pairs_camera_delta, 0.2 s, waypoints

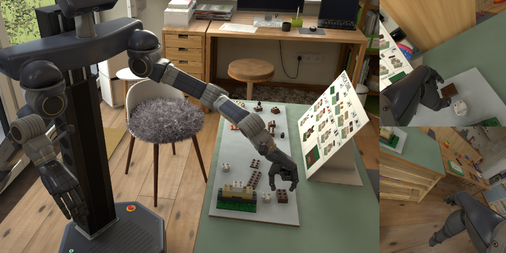R -331 215 1018, 0 86 52, 76 33 -55, 96, tips 15 -12 123, 21 106 124, 4 106 125, -13 107 122, -28 104 102. L 305 200 1199, -1 94 35, -100 -3 6, 26, tips 15 -19 125, 15 -75 126, 6 -43 74, -10 -40 66, -21 -39 59. Base. Camera 1601, 0 -86 -51

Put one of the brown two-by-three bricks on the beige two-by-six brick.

R: position x=+0 y=+0 z=+0 rotation rx=-0.1 ry=+0.0 rz=+0.0 | L: position x=+1 y=+12 z=+11 grip=-1 index index_x=+0 index_y=+1 index_z=+0 middle middle_x=+0 middle_y=+0 middle_z=+0 ring ring_x=+0 ring_y=+0 ring_z=+0 little little_x=+0 little_y=+0 little_z=+0 | base forward=+0 left=+0 turn_left=+0.0
